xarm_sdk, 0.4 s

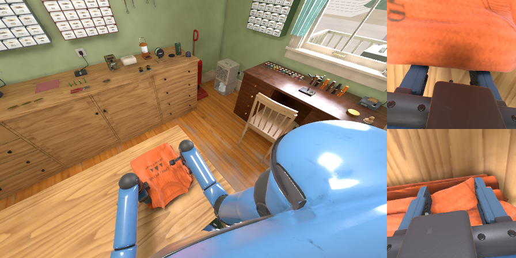R 460 -198 54, 0 0 -100, -99 -13 0, 65. L 422 77 55, 2 -7 -100, -99 -13 -1, 60. Base. Head -29 49. Camera 89 -38 866, 58 -32 -75, -48 -88 0
right.set_servo_cartesian([460.0, -197.7, 53.9, 179.9, -0.1, -82.5])
right.set_gripper_position(591)
left.set_servo_cartesian([422.1, 77.1, 54.6, -179.5, -4.1, -82.6])
left.set_gripper_position(541)
base.move(0.0, 0.0, 0.0)
head.move(-28.7, 48.6)

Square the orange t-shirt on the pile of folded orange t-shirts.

right.set_servo_cartesian([460.9, -205.4, 53.3, 179.8, 0.1, -82.3])
left.set_servo_cartesian([420.9, 87.3, 56.2, -179.6, -4.1, -82.6])
base.move(0.2, 0.1, 0.0)
